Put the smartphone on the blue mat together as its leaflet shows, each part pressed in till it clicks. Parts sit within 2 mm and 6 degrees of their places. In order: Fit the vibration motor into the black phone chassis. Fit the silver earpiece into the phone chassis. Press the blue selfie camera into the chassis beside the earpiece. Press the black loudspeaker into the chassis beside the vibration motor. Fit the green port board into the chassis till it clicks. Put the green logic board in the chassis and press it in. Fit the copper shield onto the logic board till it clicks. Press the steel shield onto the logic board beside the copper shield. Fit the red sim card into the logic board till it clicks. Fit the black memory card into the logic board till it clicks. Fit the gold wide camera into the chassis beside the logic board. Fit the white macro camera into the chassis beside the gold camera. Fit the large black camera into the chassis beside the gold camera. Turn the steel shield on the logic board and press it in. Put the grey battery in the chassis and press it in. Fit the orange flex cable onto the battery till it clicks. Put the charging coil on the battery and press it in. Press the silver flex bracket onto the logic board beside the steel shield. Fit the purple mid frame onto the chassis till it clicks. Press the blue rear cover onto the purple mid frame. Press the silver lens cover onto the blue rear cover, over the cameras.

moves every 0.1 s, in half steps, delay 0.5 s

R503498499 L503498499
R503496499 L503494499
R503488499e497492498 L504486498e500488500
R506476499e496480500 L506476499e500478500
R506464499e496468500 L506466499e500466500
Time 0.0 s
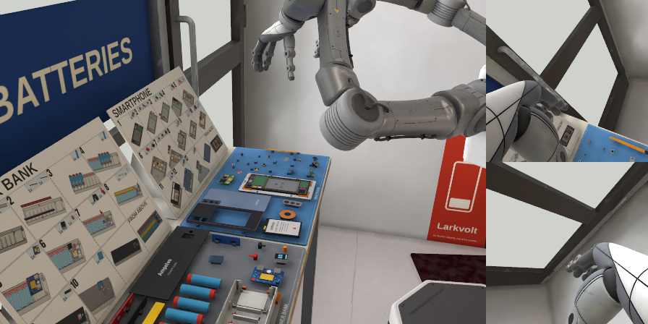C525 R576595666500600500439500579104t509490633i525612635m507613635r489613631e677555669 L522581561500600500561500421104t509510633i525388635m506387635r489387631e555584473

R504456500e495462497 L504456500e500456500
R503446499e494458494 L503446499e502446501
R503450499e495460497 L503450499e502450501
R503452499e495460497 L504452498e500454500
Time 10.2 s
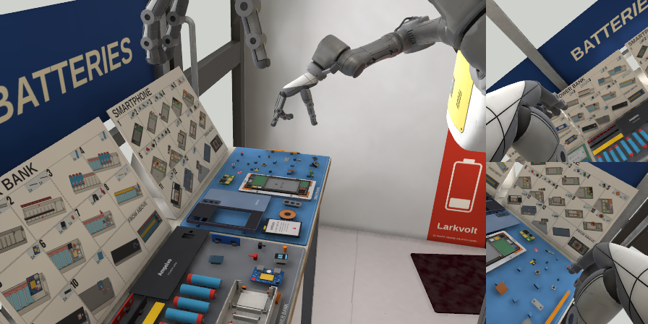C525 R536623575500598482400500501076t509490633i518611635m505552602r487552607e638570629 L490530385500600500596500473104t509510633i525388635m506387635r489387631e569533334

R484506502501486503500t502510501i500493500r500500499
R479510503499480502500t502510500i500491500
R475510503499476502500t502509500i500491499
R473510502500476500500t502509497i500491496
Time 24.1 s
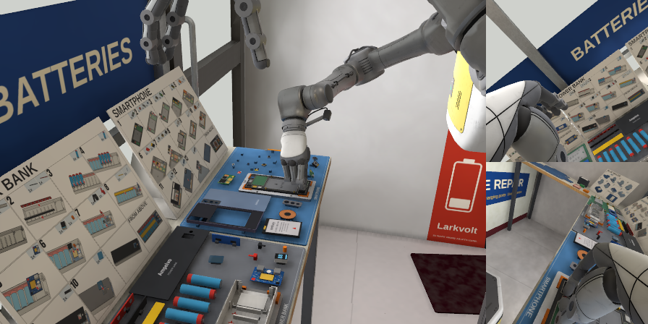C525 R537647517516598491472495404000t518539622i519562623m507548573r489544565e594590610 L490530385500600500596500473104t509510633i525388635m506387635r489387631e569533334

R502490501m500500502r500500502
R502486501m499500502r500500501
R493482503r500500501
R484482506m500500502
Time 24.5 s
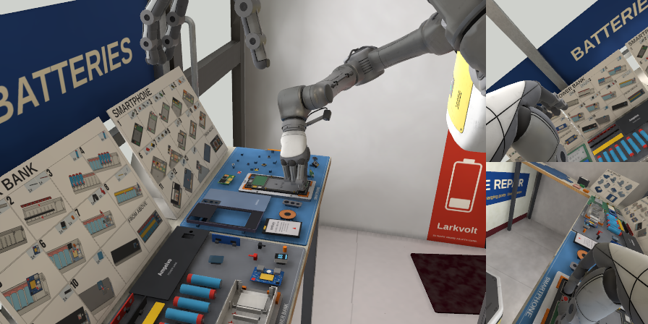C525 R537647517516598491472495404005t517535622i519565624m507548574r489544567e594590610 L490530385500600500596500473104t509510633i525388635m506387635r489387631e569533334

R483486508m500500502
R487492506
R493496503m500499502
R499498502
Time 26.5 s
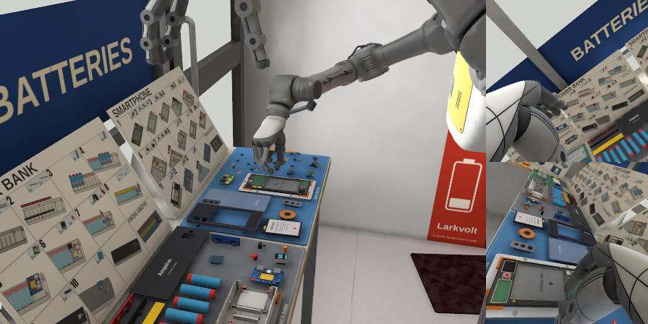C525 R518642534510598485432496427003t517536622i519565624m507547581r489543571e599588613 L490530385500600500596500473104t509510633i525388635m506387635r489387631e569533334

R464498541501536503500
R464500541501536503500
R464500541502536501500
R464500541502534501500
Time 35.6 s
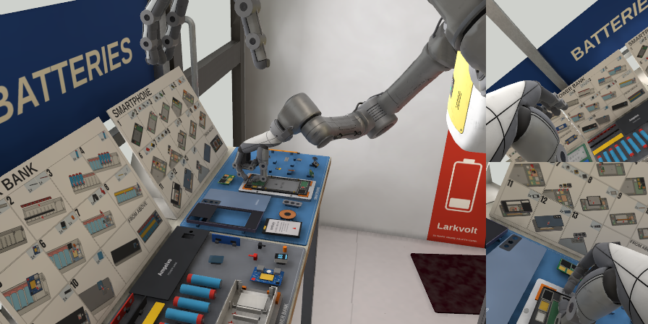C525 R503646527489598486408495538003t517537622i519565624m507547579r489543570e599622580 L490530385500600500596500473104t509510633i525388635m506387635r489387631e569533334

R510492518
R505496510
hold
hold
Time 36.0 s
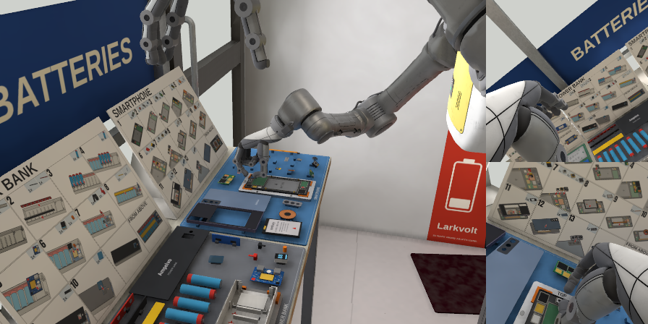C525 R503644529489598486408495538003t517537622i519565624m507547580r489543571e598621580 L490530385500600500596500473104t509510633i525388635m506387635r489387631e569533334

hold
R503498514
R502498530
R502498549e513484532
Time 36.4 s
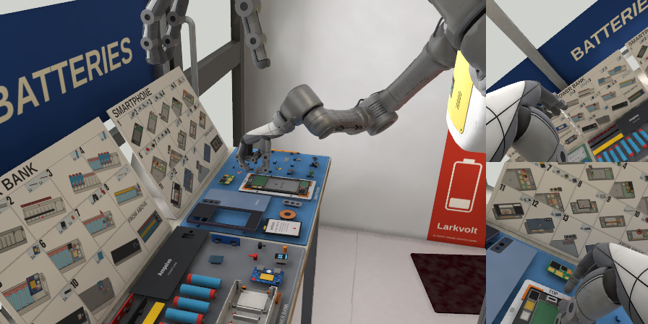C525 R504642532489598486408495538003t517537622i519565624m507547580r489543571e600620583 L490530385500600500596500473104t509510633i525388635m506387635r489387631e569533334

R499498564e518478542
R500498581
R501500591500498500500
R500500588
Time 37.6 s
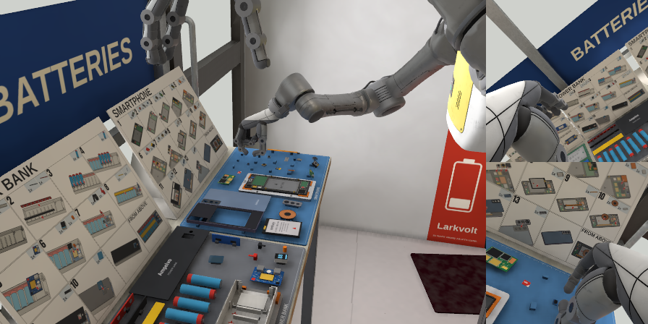C525 R503643562490598486407496537003t517537622i519565624m507547580r489543571e611612600 L490530385500600500596500473104t509510633i525388635m506387635r489387631e569533334

R495512482500496500500
R493518481500496500500
R495520485499496502500e493504493
R498514492
R501510498
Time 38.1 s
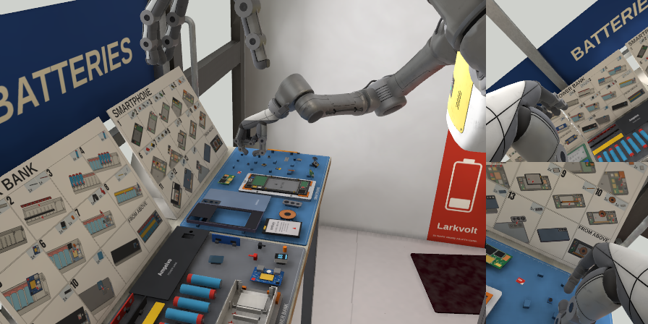C525 R503644563490598486407496537003t517537622i519565624m507547580r489543571e611612600 L490530385500600500596500473104t509510633i525388635m506387635r489387631e569533334

R504508500
R504508500
R502504501
hold
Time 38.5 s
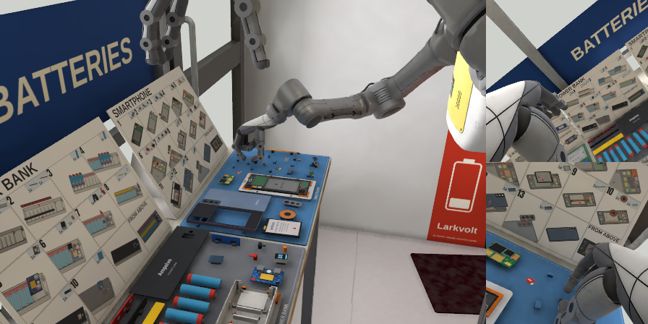C525 R502648559490598485406496534003t517537622i519565624m507547580r489543571e610613598 L490530385500600500596500473104t509510633i525388635m506387635r489387631e569533334

hold
Rt500501500i500498500
Rt501505500i500495500
hold
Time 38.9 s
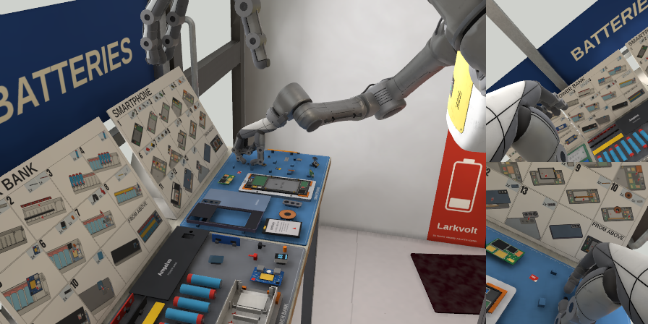C525 R502650559490598485406495534003t517537622i519565624m507547580r489543571e610614598 L490530385500600500596500473104t509510633i525388635m506387635r489387631e569533334

Rt501505500i501495500
Rt501505500i501495500
Rt501505500i501495500
Rt500502499i500498498
Rt500503498i500496497m500500498r500500498
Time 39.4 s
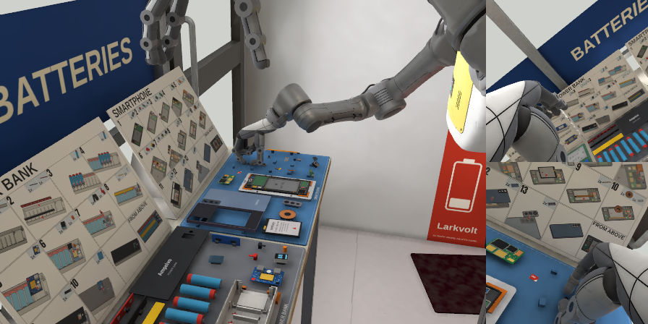C525 R502650559490598485406495534000t518539622i519563624m507547580r489543571e610614598 L490530385500600500596500473104t509510633i525388635m506387635r489387631e569533334

Rm500500496r500500497
Rr500500497
Rm500500497r500500497
Rm500500497r500500497
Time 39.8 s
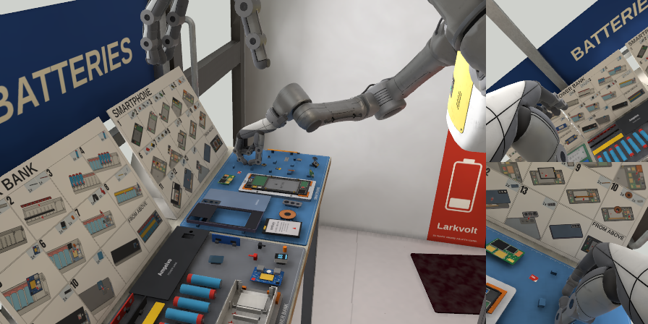C525 R502650559490598485406495534000t518542623i520560625m507547580r489543571e610614598 L490530385500600500596500473104t509510633i525388635m506387635r489387631e569533334

R503496502
R503494502m500500498r500501498
R502490501
R502486501
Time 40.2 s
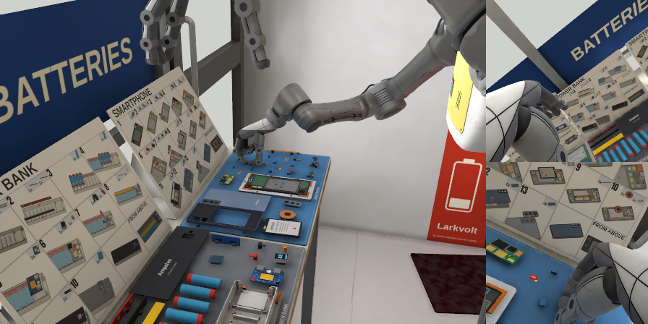C525 R502650559490598485406495534000t518542622i519560624m507547576r489543568e610614598 L490530385500600500596500473104t509510633i525388635m506387635r489387631e569533334

R502484501
R502484501
R502484501
hold
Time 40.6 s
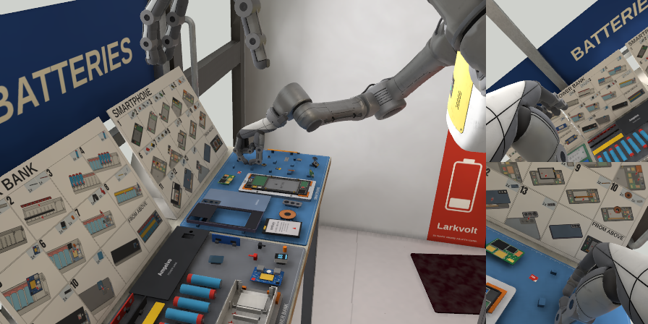C525 R502649559490598485406495534000t518542622i519560624m507547573r489544565e610614598 L490530385500600500596500473104t509510633i525388635m506387635r489387631e569533334

R503494502
hold
hold
R504494491
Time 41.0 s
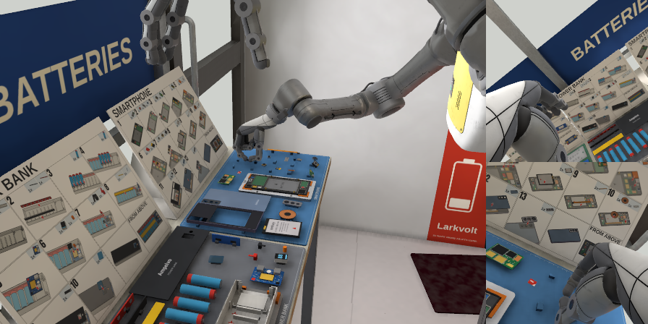C525 R502646559490598485406495534000t518542622i519560624m507547573r489544565e609613598 L490530385500600500596500473104t509510633i525388635m506387635r489387631e569533334

R504490479
R506490461500502500500
R509494446
R509496430501504498500
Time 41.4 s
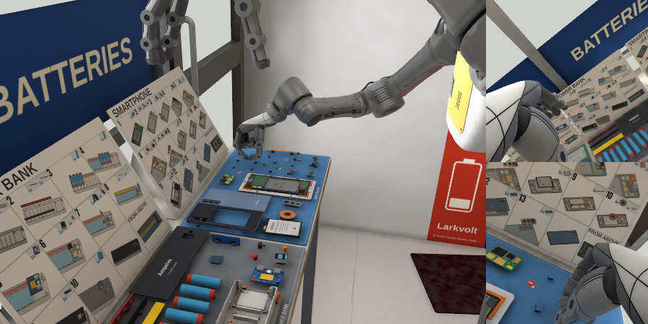C525 R502645559490598485406495534000t518542622i519560624m507547573r489544565e609612599 L490530385500600500596500473104t509510633i525388635m506387635r489387631e569533334

R509498423e470520457
R509498430500504500500e474516459
R509500442e481516464
R507504459e485514471
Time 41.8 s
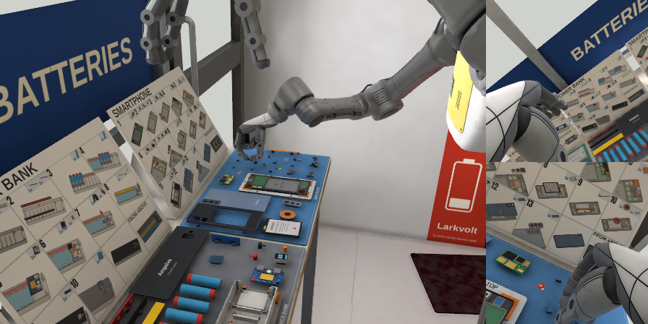C525 R503644551490598485406495535000t518542622i519560624m507547573r489544565e607615595 L490530385500600500596500473104t509510633i525388635m506387635r489387631e569533334

R505508474i500498499e491510480
R503508488e496504488
R502508497t500503499e499502494
R503508502t500503499e499502497
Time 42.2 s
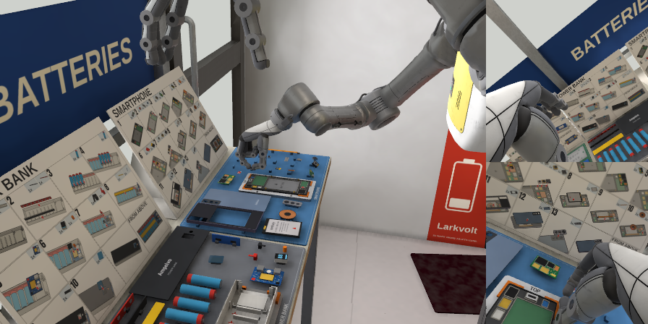C525 R504644538490598486407496538000t518542622i519560624m507547573r489544565e603618588 L490530385500600500596500473104t509510633i525388635m506387635r489387631e569533334

R503506502e501502498
Re498500499
R502500501500502500500
R502502501
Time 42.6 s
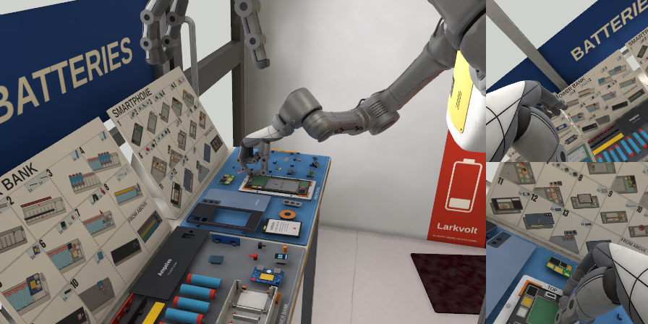C525 R504645533490598486407496538000t518542622i519560624m507547573r489544565e601620584 L490530385500600500596500473104t509510633i525388635m506387635r489387631e569533334

R502504501
R503506502
R503508502
R502510501
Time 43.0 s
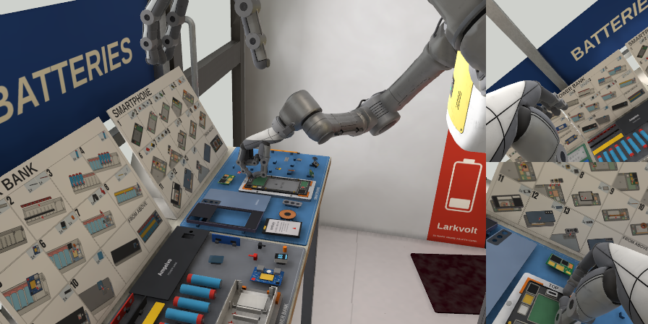C525 R504647533490598486408496538000t518542622i519560624m507547573r489544565e602621583 L490530385500600500596500473104t509510633i525388635m506387635r489387631e569533334

R502512501
R503512502
Rt500504499
R503504502t500504499
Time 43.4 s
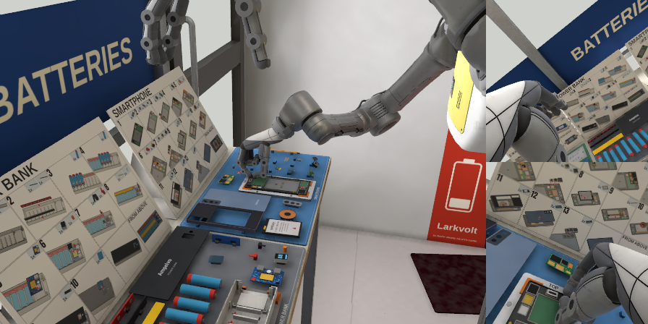C525 R504647533489598486408496538000t518542622i519560624m507547573r489544565e602621583 L490530385500600500596500473104t509510633i525388635m506387635r489387631e569533334

R503498502t500503499
Rt500501500i500499500
Rt500499500i500500499
Ri500501500
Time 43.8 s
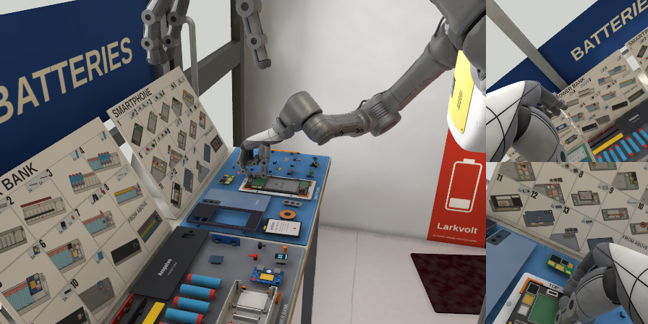C525 R504647533489598486408495538000t518541622i519560623m507547573r489544565e602621583 L490530385500600500596500473104t509510633i525388635m506387635r489387631e569533334

Rt500498500i500502500
R502498501
Rt499497500i499504500
hold
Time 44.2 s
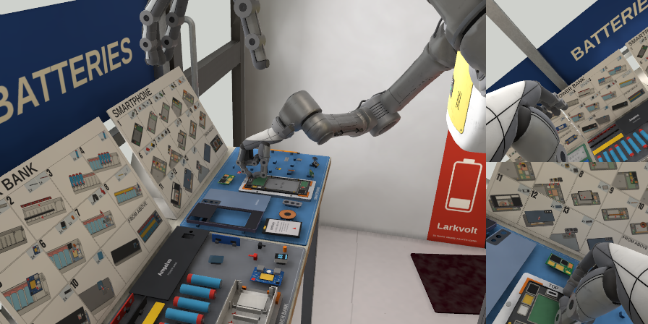C525 R504647533490598486408496538000t518541622i519560623m507547573r489544565e602621583 L490530385500600500596500473104t509510633i525388635m506387635r489387631e569533334

Ri499503500
Ri500502500
Rt500499500m500500502r500499503
R502496501m500500505r500499505
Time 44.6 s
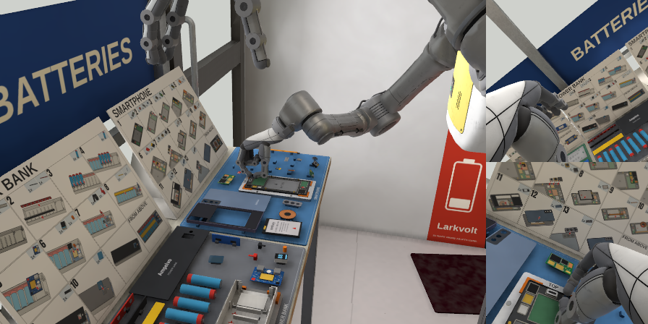C525 R505647533490598486408496538000t518540622i519561623m507547573r489544565e602621583 L490530385500600500596500473104t509510633i525388635m506387635r489387631e569533334

R502492501t500499500i500500501m500500506r500499505
R502488501m500499504
R503486502m500500502r500500502
R508484510m500500502
R510484518
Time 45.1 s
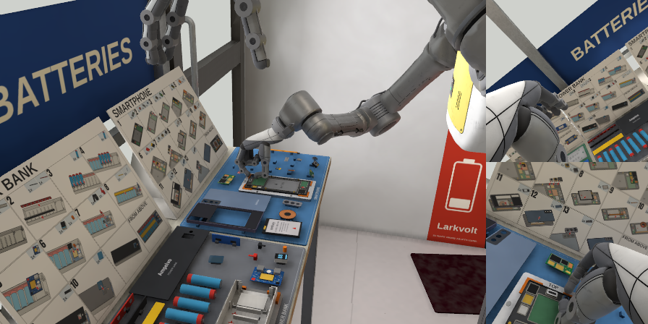C525 R504647533490598486408496538002t518538622i519565623m507547573r489544565e602621583 L490530385500600500596500473104t509510633i525388635m506387635r489387631e569533334

R510486521
R508490517
R505496510
hold
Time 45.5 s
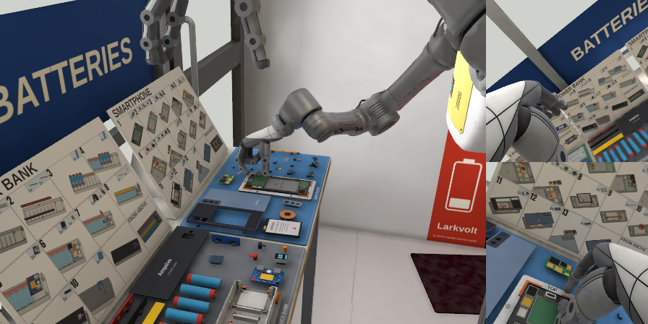C525 R504645533490598486408496538003t517537622i519565624m507546579r489543570e601621583 L490530385500600500596500473104t509510633i525388635m506387635r489387631e569533334

hold
R500500493t500501500i500498500
R497504486t501504500i501495500e487498494
R495508482
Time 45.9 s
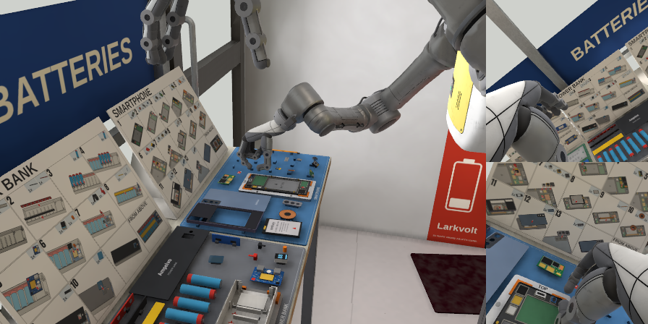C525 R506642537490598486408496538003t517537622i519565624m507547580r489543571e603620586 L490530385500600500596500473104t509510633i525388635m506387635r489387631e569533334

R495510485t501504500i501495500
R499510490t501504501i500495500
R502508497t501504500i500495499
R503508502t501504500
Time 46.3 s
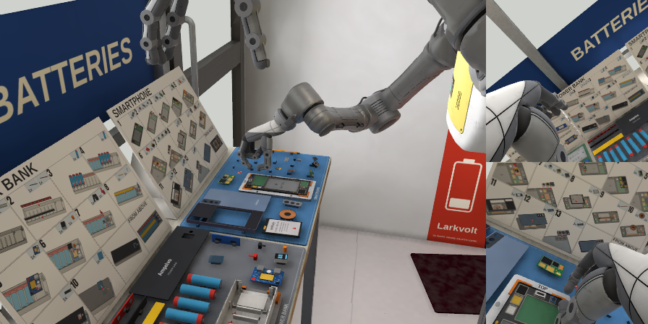C525 R506643536490598486408496538002t517537622i519564624m507547580r489543571e603620586 L490530385500600500596500473104t509510633i525388635m506387635r489387631e569533334

R503506502t500503498i500496498m500500499r500500499
R502506501t500503499m500500497r500500497
R502510501t500503499m500500496
R502512501r500500497
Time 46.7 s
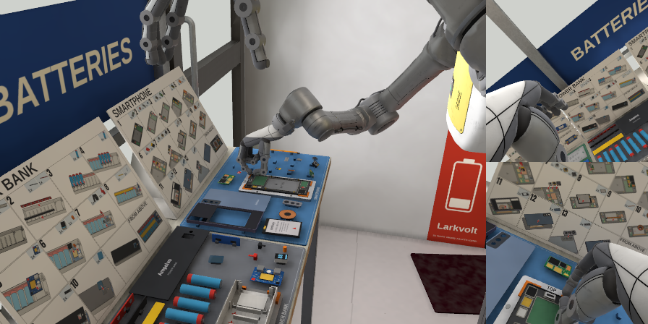C525 R505645533490598486408496538000t518542623i520558624m507547580r489543571e601620584 L490530385500600500596500473104t509510633i525388635m506387635r489387631e569533334

R503514502m500500497r500501497
R504512500m500500497
Rm500500497r500501498
Rm500501498
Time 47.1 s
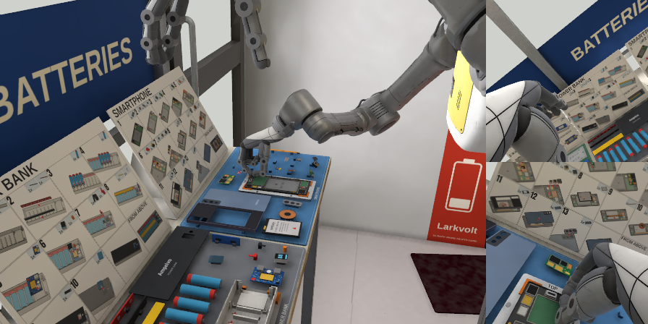C525 R505646533490598486408496538000t519544622i520556623m507547578r489543569e602621583 L490530385500600500596500473104t509510633i525388635m506387635r489387631e569533334

hold
Rr500500499
R503506502t500501500i500499500m500500501r500500501
R503500502499498497500t500499501i500502501m499500502r500499504
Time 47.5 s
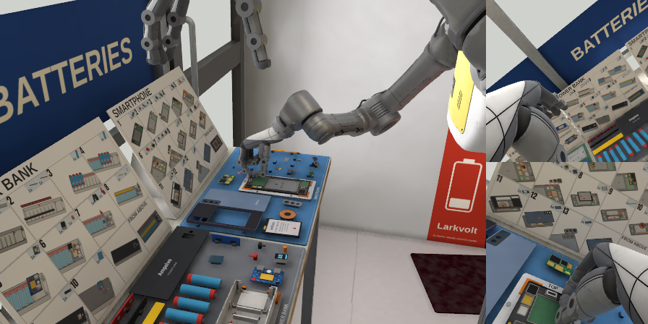C525 R504647533489598486408495538000t519544622i520556623m507547574r489544566e602621583 L490530385500600500596500473104t509510633i525388635m506387635r489387631e569533334

R505490503499496497500t499494501i499507501r500499506
R511480505500492500500t498490501i498511501m500500502r500499505
R523476512499482502500t498488500i498512500m500500502
R533482519500472500500t499490500i499509500m500500502
R539490525498466499500m500500502
R539494525498464499500m500500502
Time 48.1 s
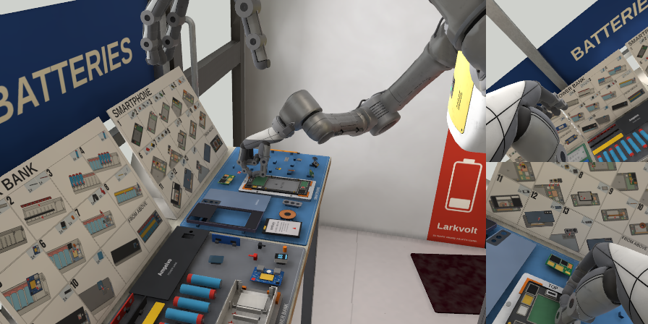C525 R505646533490598486407496538000t519544622i520557623m507548574r489544566e602621584 L490530385500600500596500473104t509510633i525388635m506387635r489387631e569533334

R537496524498464499500m500500502e534458562
R538498522498464499500m500500502
R538498522498464499500
R539498525498464499500m500500501
